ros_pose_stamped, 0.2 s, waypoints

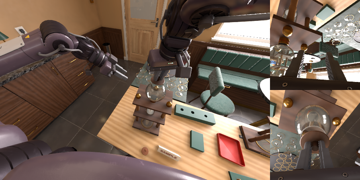R 423 -23 503, 24 9 -97, -34 94 0, 13. L 480 142 443, 24 -66 -71, 94 34 0, 40. Base. Head 11 49. Camera 132 17 745, 64 13 -76, 19 -98 0
right_pose: {position: {x: 0.4232, y: -0.0232, z: 0.5029}, orientation: {x: -0.172, y: 0.977, z: 0.022, w: 0.126}}
right_gripper: {position: 0.0132}
left_pose: {position: {x: 0.4804, y: 0.1417, z: 0.4428}, orientation: {x: 0.531, y: 0.757, z: -0.220, w: 0.312}}
left_gripper: {position: 0.0396}
base: {forward: 0.0000, left: 0.0000, turn_left: 0.000}
head: {pan: 0.195, tilt: 0.854}

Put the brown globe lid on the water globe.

right_pose: {position: {x: 0.4234, y: -0.0260, z: 0.5025}, orientation: {x: -0.172, y: 0.977, z: 0.022, w: 0.126}}
right_gripper: {position: 0.0000}
left_pose: {position: {x: 0.4801, y: 0.1416, z: 0.4429}, orientation: {x: 0.531, y: 0.757, z: -0.220, w: 0.312}}
base: {forward: -0.0001, left: -0.0001, turn_left: 0.000}
